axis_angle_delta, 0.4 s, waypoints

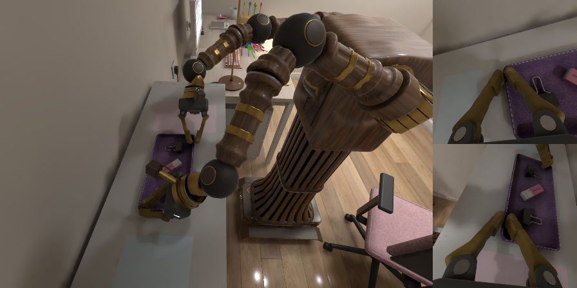R 552 225 1073, -3 77 -63, 100 4 0, 4. L 636 445 1073, 76 3 -64, 3 -100 0, 4. Camera 488 632 1530, -1 -65 -76, -100 -3 4

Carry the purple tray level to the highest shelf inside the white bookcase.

right position: 0.0 0.1 0.9; gripper: 0.0
left position: -0.1 0.0 1.0; gripper: 0.0
